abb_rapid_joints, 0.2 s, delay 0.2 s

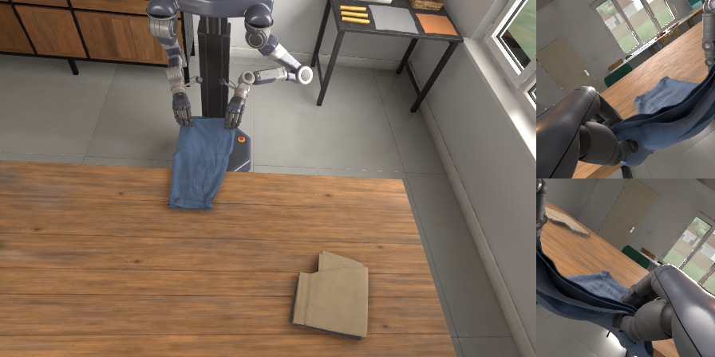R joints 10 -22 -24 130 3 -41 -7, 416 -77 887, 50 22 -84, 83 18 53, 0, tips 17 39 125, 21 55 127, 4 50 126, -12 44 121, -27 49 110. L joints 79 49 -130 131 -25 -53 73, 415 91 886, 49 -21 -85, -83 18 -53, 0, tips 14 -36 126, 17 -52 126, 4 -50 126, -12 -46 121, -28 -49 109. Torso joints 530. Base. Camera 1533 120 2044, -58 11 -81, 2 99 12
T_ROB_R: MoveAbsJ [10.3,-22.5,-23.5,130.5,3.3,-40.8,-7.2], vmax, fine, tool0;
T_ROB_R: g_MoveTo 0.0;
T_ROB_R: Set_thumb [17.0,39.1,125.4];
T_ROB_R: Set_index [21.5,54.6,126.6];
T_ROB_R: Set_middle [3.9,49.6,126.1];
T_ROB_R: Set_ring [-12.2,44.4,120.6];
T_ROB_R: Set_little [-27.2,48.6,109.6];
T_ROB_L: MoveAbsJ [79.4,49.4,-129.8,131.4,-24.6,-53.3,73.4], vmax, fine, tool0;
T_ROB_L: g_MoveTo 0.3;
T_ROB_L: Set_thumb [14.4,-35.6,125.6];
T_ROB_L: Set_index [16.6,-51.9,125.7];
T_ROB_L: Set_middle [3.6,-49.8,125.9];
T_ROB_L: Set_ring [-12.2,-46.1,120.9];
T_ROB_L: Set_little [-27.8,-49.1,109.2];
Set_torso [530.0];
Set_base [0.0,0.0,0.0];

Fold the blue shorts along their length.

T_ROB_R: MoveAbsJ [10.3,-22.4,-23.5,130.5,3.4,-40.9,-7.2], vmax, fine, tool0;
T_ROB_R: Set_thumb [17.4,64.4,114.6];
T_ROB_R: Set_index [19.8,39.0,120.4];
T_ROB_R: Set_middle [4.5,41.0,121.6];
T_ROB_R: Set_little [-27.1,48.5,109.6];
T_ROB_L: g_MoveTo 0.0;
T_ROB_L: Set_thumb [17.2,-62.8,115.2];
T_ROB_L: Set_index [19.5,-35.8,119.3];
T_ROB_L: Set_middle [4.5,-42.1,121.7];
T_ROB_L: Set_ring [-12.0,-44.8,120.0];
Set_base [12.6,0.1,0.0];
